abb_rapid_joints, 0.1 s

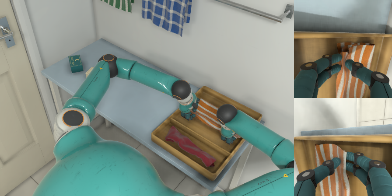R joints 117 61 -80 110 -116 78 82, 600 -115 37, 49 -2 -87, -87 2 -49, 5, tips 0 -13 145, 12 10 146, -12 9 146. L joints 115 55 -77 108 -118 81 81, 602 80 38, 50 0 -87, 87 -1 50, 6, tips 0 13 144, 12 -10 146, -12 -11 146. Torso joints 309. Base. Camera -228 -352 966, 56 47 -68, 65 -76 1
T_ROB_R: MoveAbsJ [116.7,60.6,-80.3,110.4,-116.3,78.0,81.9], vmax, fine, tool0;
T_ROB_R: g_MoveTo 5.5;
T_ROB_R: Set_thumb [0.0,-13.3,144.6];
T_ROB_R: Set_index [11.5,10.1,145.7];
T_ROB_R: Set_middle [-11.5,8.5,146.1];
T_ROB_L: MoveAbsJ [115.1,55.1,-76.7,107.8,-118.1,80.7,81.1], vmax, fine, tool0;
T_ROB_L: g_MoveTo 6.4;
T_ROB_L: Set_thumb [0.0,12.9,144.5];
T_ROB_L: Set_index [11.5,-10.3,145.9];
T_ROB_L: Set_middle [-11.5,-10.9,145.8];
Set_torso [309.4];
Set_base [0.0,0.0,0.0];

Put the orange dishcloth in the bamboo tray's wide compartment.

T_ROB_R: MoveAbsJ [116.8,60.6,-80.2,110.4,-116.3,78.0,81.8], vmax, fine, tool0;
T_ROB_R: g_MoveTo 25.4;
T_ROB_R: Set_thumb [0.0,-21.6,145.7];
T_ROB_R: Set_index [11.5,21.3,146.7];
T_ROB_R: Set_middle [-11.5,20.8,146.5];
T_ROB_L: g_MoveTo 25.2;
T_ROB_L: Set_thumb [0.0,21.6,145.6];
T_ROB_L: Set_index [11.5,-20.6,146.8];
T_ROB_L: Set_middle [-11.5,-21.2,146.7];
Set_base [0.0,0.3,0.0];
